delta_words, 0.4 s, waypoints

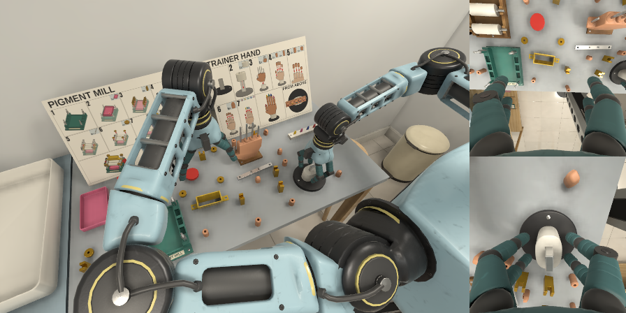R 236 631 432, -1 100 -2, 40 -2 -92, 52, tips 19 -34 131, 19 34 131, -19 34 131, -19 -34 131. L -85 441 335, 0 100 0, 91 0 41, 112, tips 19 66 131, 19 -66 131, -19 -66 131, -19 66 131. Base. Camera 676, -3 79 62, 100 3 0

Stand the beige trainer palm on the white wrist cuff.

R left 20 up 63 away 10 tipnear 1 tipleft 3 open 1t500500500i500500500m500501500r500499500 L right 0 tipaway 0 B500500500
